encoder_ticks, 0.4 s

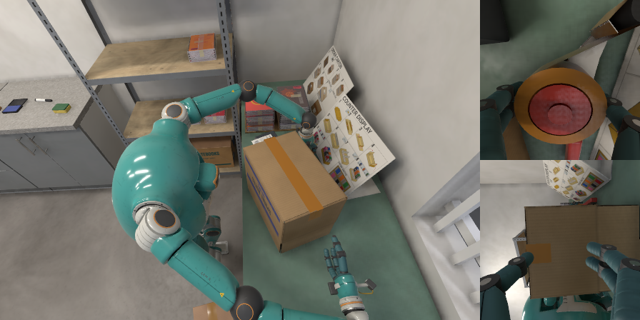R joints 62 52 -28 36 -36 103 -94, 555 -286 220, -2 100 -7, 2 -7 -100, 74, tips 0 -46 145, 12 45 146, -12 45 146. L joints 96 47 -102 61 -69 67 39, 589 243 35, -1 -3 -100, 98 18 -2, 100, tips 0 61 145, 12 -55 147, -12 -58 147. Torso joints 475. Base. Camera 315 -542 1015, -4 63 -78, 100 -5 -9
2754,2635,1735,2454,1643,3216,974,74,0,-46,145,12,45,146,-12,45,146,3136,2587,889,2742,1262,2808,2489,100,0,61,145,12,-55,147,-12,-58,147,475,0,0,2048

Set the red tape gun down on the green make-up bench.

2754,2636,1736,2457,1644,3215,974,75,0,-47,145,12,46,146,-12,45,146,3147,2596,892,2754,1264,2818,2493,119,0,74,145,12,-70,147,-12,-70,147,474,0,0,2048
